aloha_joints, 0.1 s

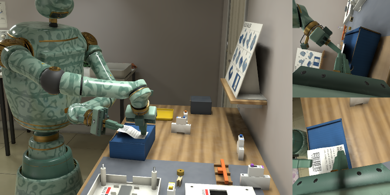R joints 88 21 -86 57 134 -88 -49, 601 -87 83, -13 46 -88, 96 26 0, 0. L joints 56 -9 -95 81 4 -118 46, 509 -115 92, 99 5 -14, -14 -4 -99, 0. Torso joints 272. Base. Camera 1151 -1161 533, -43 86 -25, 89 45 1
[0.977, -0.161, -1.653, 1.416, 0.076, -2.054, 0.796, 0.00, 1.530, 0.368, -1.505, 0.990, 2.340, -1.539, -0.859, 0.00, 0.272, 0.000, 0.000, 0.000]

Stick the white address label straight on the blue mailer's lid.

[0.978, -0.162, -1.652, 1.414, 0.076, -2.052, 0.795, 0.00, 1.525, 0.363, -1.506, 0.981, 2.334, -1.534, -0.865, 0.00, 0.272, 0.000, 0.000, 0.000]
